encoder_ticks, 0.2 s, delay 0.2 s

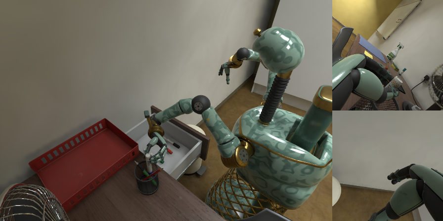R joints 158 45 68 107 103 105 -94, 349 -215 303, 0 0 -100, 81 -59 0, 81, tips 13 -10 103, 18 89 104, 3 90 105. L joints 134 -7 -29 90 127 100 37, 279 423 302, -18 98 2, 98 18 -1, 11, tips 12 -28 104, 17 -51 105, 3 -51 105. Torso joints 394. Camera -29 650 819, 53 -55 -64, -74 -68 -3
3842,2561,2822,3265,3223,3243,974,81,13,-10,103,18,89,104,3,90,105,3578,1971,1723,3072,3488,3184,2468,11,12,-28,104,17,-51,105,3,-51,105,394

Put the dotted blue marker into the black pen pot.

3843,2561,2822,3266,3223,3243,975,81,13,-10,103,18,89,104,3,90,105,3560,1975,1730,3075,3499,3177,2490,0,13,-45,98,17,-40,101,4,-45,102,394
